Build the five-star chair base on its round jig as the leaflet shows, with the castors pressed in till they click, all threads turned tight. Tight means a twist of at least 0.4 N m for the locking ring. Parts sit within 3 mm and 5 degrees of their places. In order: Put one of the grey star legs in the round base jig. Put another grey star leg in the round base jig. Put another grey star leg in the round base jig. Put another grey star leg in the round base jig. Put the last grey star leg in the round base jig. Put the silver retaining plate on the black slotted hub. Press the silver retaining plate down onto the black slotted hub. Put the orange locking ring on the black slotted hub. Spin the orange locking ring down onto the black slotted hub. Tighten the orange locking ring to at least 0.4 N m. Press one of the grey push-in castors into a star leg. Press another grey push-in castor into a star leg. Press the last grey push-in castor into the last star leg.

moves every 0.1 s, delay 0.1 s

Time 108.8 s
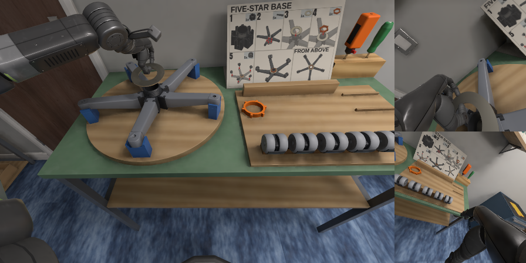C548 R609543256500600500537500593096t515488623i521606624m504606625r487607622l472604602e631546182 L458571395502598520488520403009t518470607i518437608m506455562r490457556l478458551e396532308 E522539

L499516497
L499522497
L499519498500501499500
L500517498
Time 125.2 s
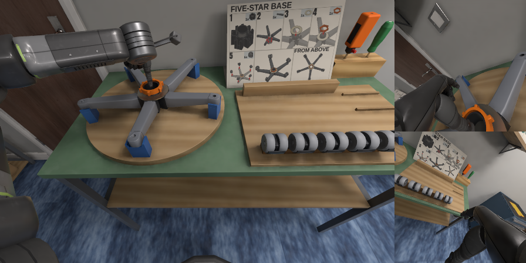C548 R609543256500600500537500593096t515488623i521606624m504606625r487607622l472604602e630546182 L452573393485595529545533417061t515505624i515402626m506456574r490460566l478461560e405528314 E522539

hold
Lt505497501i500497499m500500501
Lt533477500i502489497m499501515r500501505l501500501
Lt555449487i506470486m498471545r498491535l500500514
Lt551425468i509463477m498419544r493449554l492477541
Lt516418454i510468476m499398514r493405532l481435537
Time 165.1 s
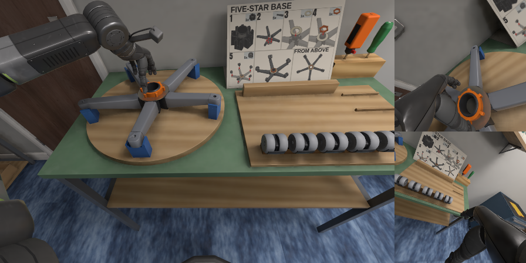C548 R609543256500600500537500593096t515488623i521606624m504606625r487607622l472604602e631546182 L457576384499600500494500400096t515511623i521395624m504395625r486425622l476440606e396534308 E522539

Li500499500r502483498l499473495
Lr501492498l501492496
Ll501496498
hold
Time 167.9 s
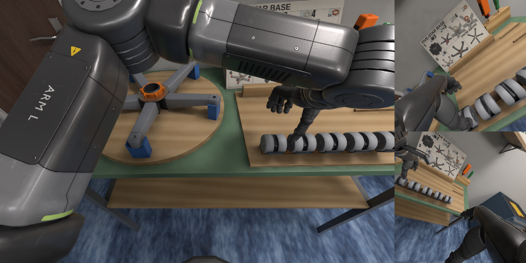C548 R609544256500600500537500593096t515488623i521606624m504606625r487607622l472604602e630546182 L559575324500600504496504400071t515496625i521410626m504410625r488409622l473409609e481517316 E522539

L521511486e525524499
L507511495e511520503
hold
hold
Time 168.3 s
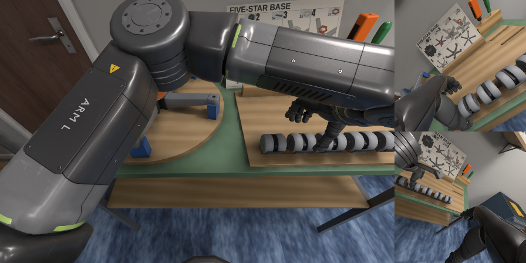C548 R609544257500600500537500593096t515488623i521606624m504606625r487607622l472604602e630546182 L565578320500600504496504400071t515496625i521410626m504410625r488409622l473409609e488523315 E522539

hold
hold
hold
L498499500
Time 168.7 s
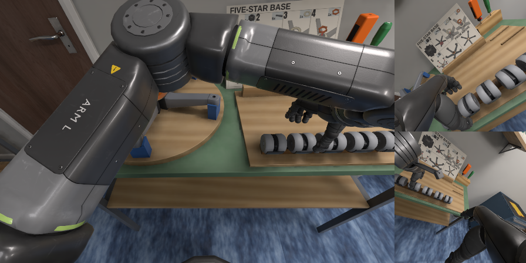C548 R609544256500600500537500593096t515488623i521606624m504606625r487607622l472604602e630546182 L565578320500600504496504400071t515496625i521410626m504410625r488409622l473409609e488523315 E522539

L497499501
hold
hold
hold
L499509501500499499500e503514504
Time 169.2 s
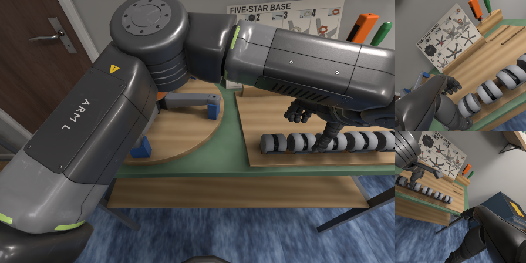C548 R609544256500600500537500593096t515488623i521606624m504606625r487607622l472604602e630546182 L564578320500600504496504400071t515496625i521410626m504410625r488409622l473409609e487523315 E522539

L500520502501498499500e505524506
L499528502e505528507
L500525500e504524505
L499516499
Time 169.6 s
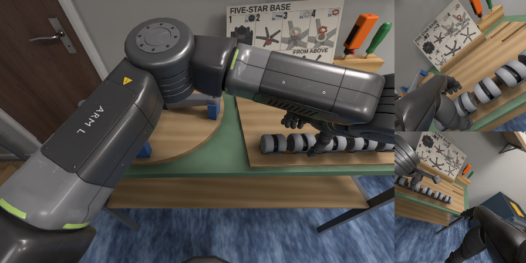C548 R609544256500600500537500593096t515488623i521606624m504606625r487607622l472604602e630546182 L565587321500600505497505400071t515496625i521410626m504410625r488409622l473409609e488532318 E522539

hold
hold
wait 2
Lt500496500i500504500m500505500r500505500l499505501
Ll499505501
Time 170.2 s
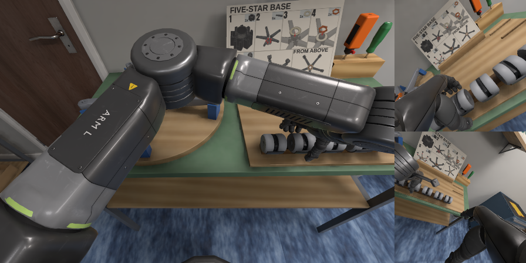C548 R609544256500600500537500593096t515488623i521606624m504606625r487607622l472604602e630546182 L565589321500600505497505400071t515496625i521410626m504410625r488409622l473409609e489533318 E522539

Lm500505500r500505500l500503500
Lt500496500i500504500m500505500r499505500l500499499
Li500504500m500505500r499505500l499497498
Lt500496500i500504500m500505500r500505500l499496498
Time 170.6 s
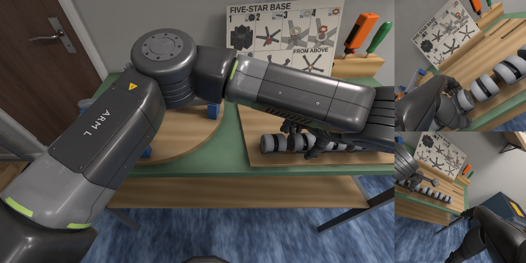C548 R609544256500600500537500593096t515488623i521606624m504606625r487607622l472604602e630546182 L565589321500600505497505400062t515492625i521414626m504415625r488415622l474417611e489533318 E522539

Lt500496500i500504500m500505500r500505500l499492498
Lt500496500i500505500m500505500r500505500
Lt500496500i500505500m500501500r500505500
Lt500501500i500505500r500505500
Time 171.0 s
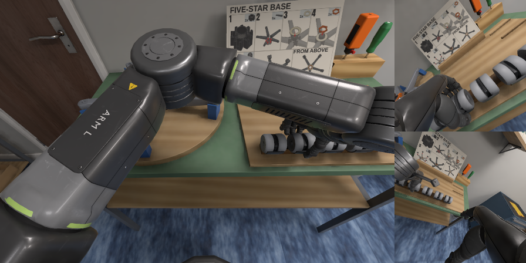C548 R609544256500600500537500593096t515488623i521606624m504606625r487607622l472604602e630546182 L565589321500600505497505400052t515488625i521420626m504421626r487422622l473411609e489533318 E522539

Lt500492499i500504499m500503499r500501500
Lt501477496i500511498m500508498r500503500l500501500
Lt503462490i499518496m500511497r500505499
Lt503461488i499520495m500511497l500502501
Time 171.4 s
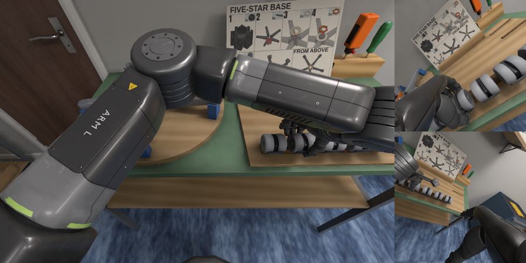C548 R609544256500600500537500593096t515488623i521606624m504606625r487607622l472604602e630546182 L565589321500600505497505400048t516485624i521422625m504422625r487423622l472411609e489533318 E522539

Lt503460488i499523495m500513497r501506499l500503501
Lt502461488
Lm501514497l500501500
Lt501461488
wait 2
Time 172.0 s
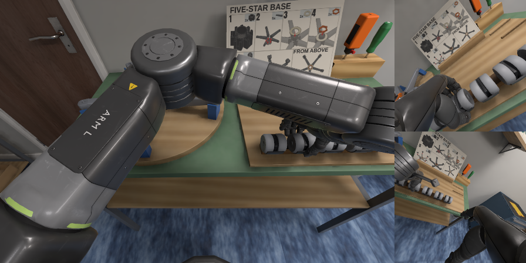C548 R609544256500600500537500593096t515488623i521606624m504606625r487607622l472604602e630546182 L565589321500600505497505400047t516484624i521422625m504422625r487424622l472413610e489533318 E522539

hold
Lm500513497l500501500
L499491500
L499478500
L496461500
L492449501500501500500
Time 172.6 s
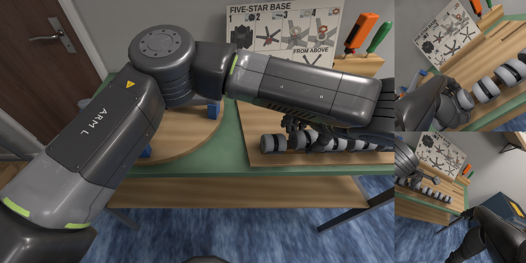C548 R609544256500600500537500593096t515488623i521606624m504606625r487607622l472604602e630546182 L565584321500600505497505400047t516485624i521422625m504422625r487424622l472414610e488532318 E522539

L480449505500504500500e477474503
L463463509499508500500t500461487l500501500e458480512
L447480514499511500500e442490519
L440491516499513500500e433498520
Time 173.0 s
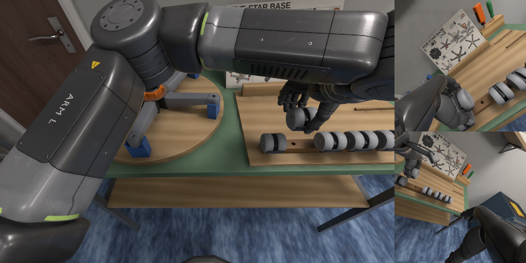C548 R609544256500600500537500593096t515488623i521606624m504606625r487607622l472604602e630546182 L553568324501600505489505401047t516484624i521422625m504422625r487424622l472415610e473523322 E522539

L439496516500513500500
L439497515500513501500
L440497515500513501500
L440498515499513501500e425512499
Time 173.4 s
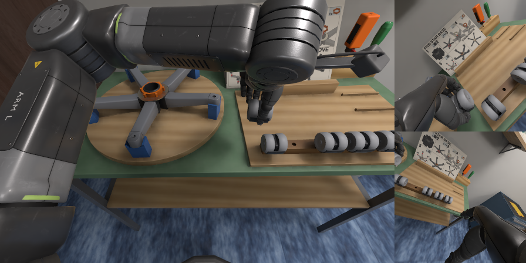C548 R609544256500600500537500593096t515488623i521606624m504606625r487607622l472604602e630546182 L533567329501600504474505404047t516484624i521422625m504422625r487424622l472415610e453524326 E522539

L439498516499513501500e426514492
L439497516499513501500e427514485
L439497515499513500500
L440497515499513500500
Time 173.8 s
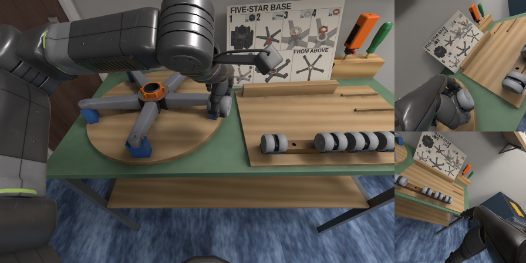C548 R609544256500600500537500593096t515488623i521606624m504606625r487607622l472604602e630546182 L508566337501600503455503411047t516484624i521422625m504422625r487424622l472415610e418531322 E522539

L439497516500513500500
L440498516500513501500t500461488r501506499l500501500
L439498516500513501500
L440498515499513501500
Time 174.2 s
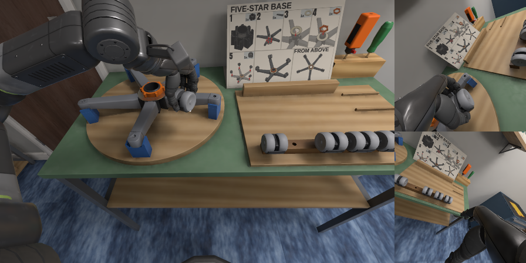C548 R609543256500600500537500593096t515488623i521606624m504606625r487607622l472604602e630546182 L488566342501600503442503419047t515485624i521422625m504422625r487424622l472416610e399538313 E522539

L440498516499513500500e460514460
L440497516499513500500
L440497516500513501500
L439498516500513501500
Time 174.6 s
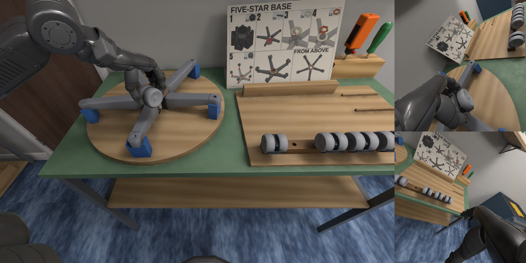C548 R609544256500600500537500593096t515488623i521606624m504606625r487607622l472604602e631546182 L462565349501600501428502431047t515485624i521422625m504422625r487424622l472416610e382546295 E522539

L440498516500513501500
L440498516500513501500
L440497516500514501500
L440498516500514501500
